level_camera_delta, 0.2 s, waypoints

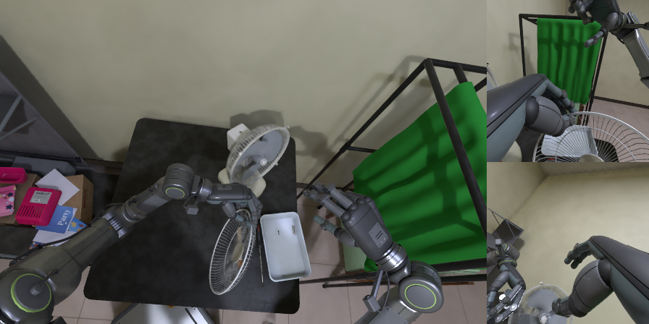R 244 565 182, -51 63 59, -41 -78 47, 75, tips 18 9 148, 28 102 149, 8 102 149, -12 47 79, -26 46 71. L 115 758 186, 50 69 -53, -85 29 -43, 0, tips 19 -51 147, 30 -62 148, 7 -68 146, -12 -51 67, -26 -50 60. Camera 1097, 11 88 45, 99 -12 0

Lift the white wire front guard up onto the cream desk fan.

R500500500500500500501t500500499i500500500m500500500r500500500l501500500 L521468510515517489500t512463479i493521490m498515493r499500500l500500500
